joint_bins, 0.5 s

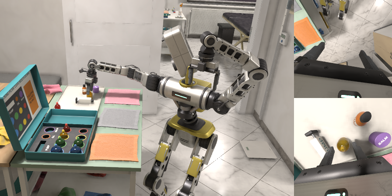R joints 108 124 -90 74 -106 94 13, 81 -741 62, 6 -12 -99, -91 -42 0, 58. L joints -13 147 61 86 -30 115 -130, 287 184 441, 0 0 -100, 0 100 0, 110. Torso joints 329. Base. Camera 1463 654 955, -76 -49 -43, -56 82 5

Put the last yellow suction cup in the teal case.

130 130 118 128 129 120 129 133 128 128 128 128 128 128 128 255 128 128 128 128
